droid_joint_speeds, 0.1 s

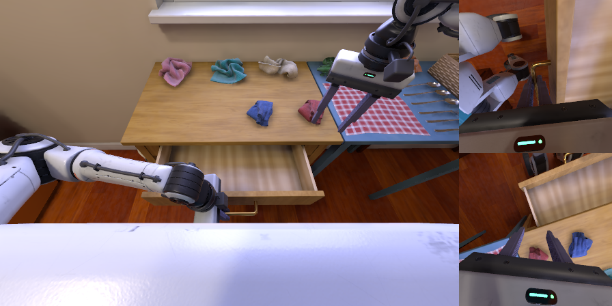R joints 112 56 -107 106 -78 88 -104, 443 -275 945, 0 0 -100, 46 89 0, 60. L joints 61 30 -98 129 54 -73 11, 242 13 739, -3 -27 -96, 100 -1 -3, 11. Torso joints 319. Base. Head 0 58. Camera 139 0 1273, 53 0 -85, 0 -100 0

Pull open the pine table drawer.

[0.00, 0.00, 0.00, 0.00, 0.00, 0.01, 0.00, 0.53, 0.06, -0.01, -0.07, 0.02, 0.10, 0.07, 0.05, 0.95, -0.003, 0.000, 0.000, 0.00, 0.00, 0.00]
